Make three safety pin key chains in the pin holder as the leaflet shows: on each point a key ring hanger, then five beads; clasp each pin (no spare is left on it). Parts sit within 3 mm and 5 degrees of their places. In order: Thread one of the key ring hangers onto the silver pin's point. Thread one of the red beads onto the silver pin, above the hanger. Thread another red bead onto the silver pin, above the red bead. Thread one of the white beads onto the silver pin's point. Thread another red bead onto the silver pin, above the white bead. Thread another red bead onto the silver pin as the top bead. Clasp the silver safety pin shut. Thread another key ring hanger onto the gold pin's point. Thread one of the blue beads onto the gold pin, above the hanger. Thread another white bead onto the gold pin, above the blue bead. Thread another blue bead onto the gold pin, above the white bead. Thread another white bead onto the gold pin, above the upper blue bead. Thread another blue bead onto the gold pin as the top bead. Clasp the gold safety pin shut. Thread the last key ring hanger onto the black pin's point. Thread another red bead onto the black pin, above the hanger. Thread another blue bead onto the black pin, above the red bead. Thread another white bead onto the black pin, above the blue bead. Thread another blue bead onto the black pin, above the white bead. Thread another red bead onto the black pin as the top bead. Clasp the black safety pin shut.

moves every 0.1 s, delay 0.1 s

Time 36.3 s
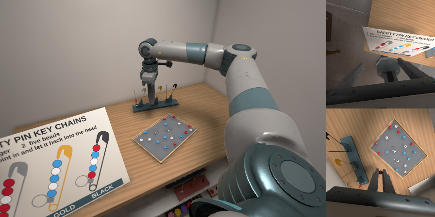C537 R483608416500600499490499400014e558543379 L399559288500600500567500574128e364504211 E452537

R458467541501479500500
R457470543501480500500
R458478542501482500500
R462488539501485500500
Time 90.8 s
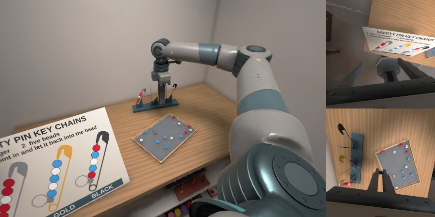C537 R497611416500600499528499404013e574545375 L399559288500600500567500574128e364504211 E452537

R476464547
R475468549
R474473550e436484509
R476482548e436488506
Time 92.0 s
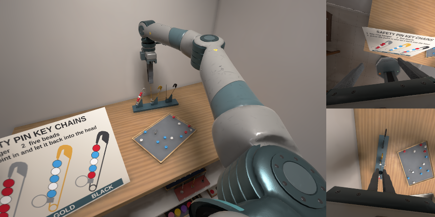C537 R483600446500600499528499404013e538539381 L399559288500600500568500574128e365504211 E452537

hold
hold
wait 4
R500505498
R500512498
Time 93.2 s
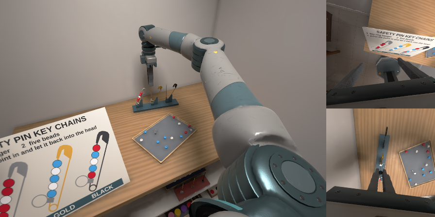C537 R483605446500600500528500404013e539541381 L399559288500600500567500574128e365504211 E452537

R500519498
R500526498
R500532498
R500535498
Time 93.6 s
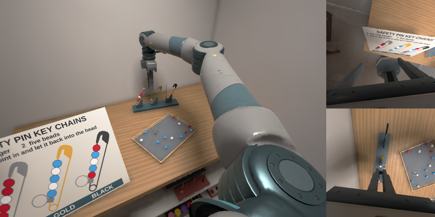C537 R483612446500600500528500404013e539544381 L399559288500600500567500574128e365504211 E452537

R500536498
R500535498
R501528498
R501519498
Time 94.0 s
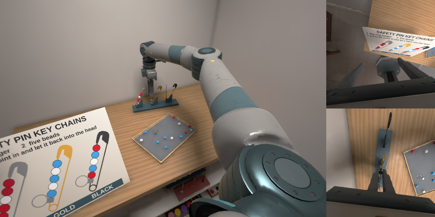C537 R482624446500600500528500404013e539549382 L399559288500600500567500574128e365504211 E452537

R500509498
R500503498
hold
hold
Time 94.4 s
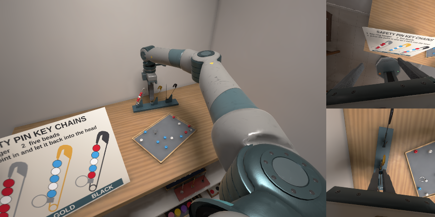C537 R483627446500600500528500404013e539551382 L399559288500600500567500574128e365504211 E452537

hold
R500498498500500500508
hold
hold
hold
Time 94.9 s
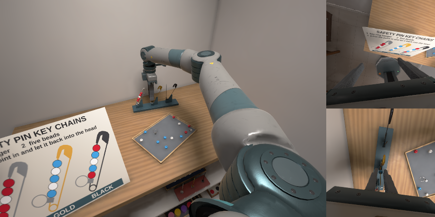C537 R483627446500600500528500404021e539551382 L399559288500600500567500574128e365504211 E452537

R500493499
R501485499
R500472499
R501458498
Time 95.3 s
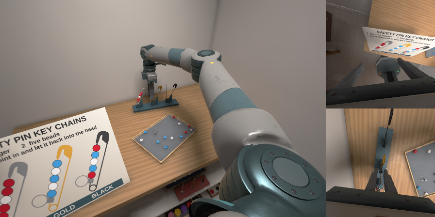C537 R483624446500600500528500404021e539550382 L399559288500600500567500574128e365504211 E452537

R500448498
R501443498
R505442494e499473497
R512444486
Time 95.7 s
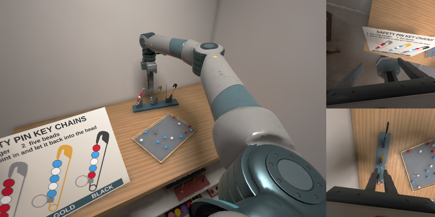C537 R483608446500600500528500404021e540543381 L399559288500600500567500574128e365504211 E452537

R523457474
R536479462
R545502453
R549519448
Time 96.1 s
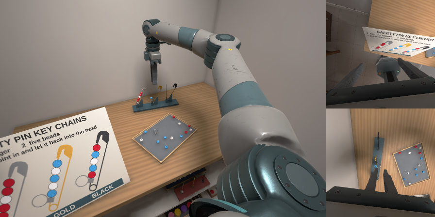C537 R492598437500600501528501404021e556539379 L399559288500600500567500574128e365504211 E452537

R548527447
R547531447
R546534448
R546537450
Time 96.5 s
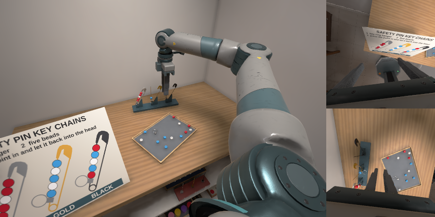C537 R507607421500600501528501404021e578545373 L399559288500600500567500574128e364504211 E452537

R543542453
R539549458
R530552466
R520552476
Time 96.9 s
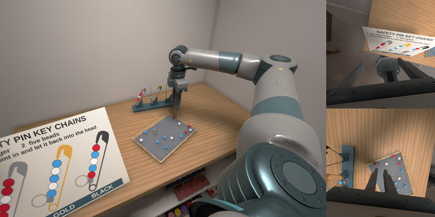C537 R519622407500600501528501404021e594552366 L399559288500600500567500574128e364504211 E452537

R511545486
R505534492
R503522496
R501513498
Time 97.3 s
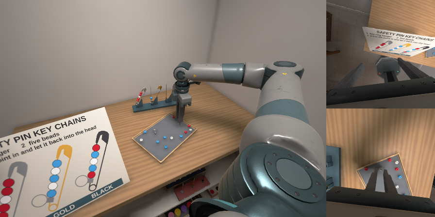C537 R522635404500600500528500404021e596555364 L398559288500600500567500574128e364504211 E452537

hold
R500502499
hold
hold
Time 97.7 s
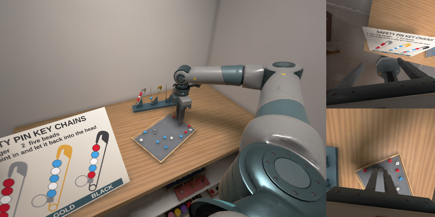C537 R522637404500600500528500404021e596555364 L399559288500600500567500574128e364504211 E452537

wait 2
R500506499
R500513499
R500515499
R500512499e496499504
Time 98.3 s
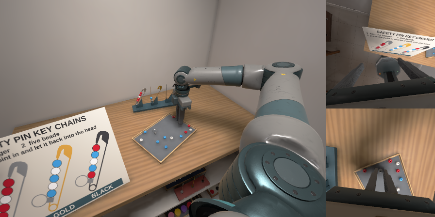C537 R522639404500600500528500404021e596555364 L399559288500600500567500574128e364504211 E452537

R500506499e497498503
Re498498502
R500500499
hold
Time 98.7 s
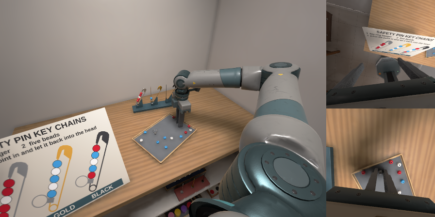C537 R522643404500600500528500404021e595555365 L399559288500600500567500574128e364505211 E452537

hold
R500499498500500500490
hold
hold
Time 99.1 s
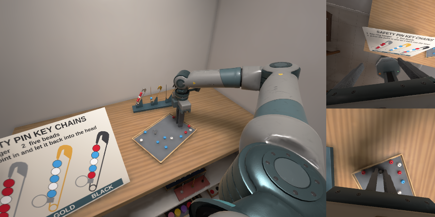C537 R522643404500600500528500404013e595555365 L399559288500600500567500574128e364505211 E452537

hold
R500497499
R500490499
R500479499
R499463500
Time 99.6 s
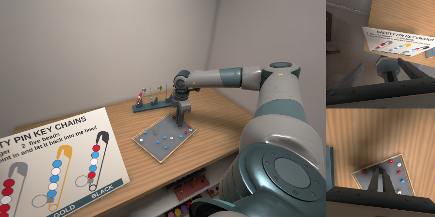C537 R522641404500600500528500404014e596555364 L399559288500600500567500574128e364504211 E452537

R497449503
R492441508
R487441513
R479445521e473484515
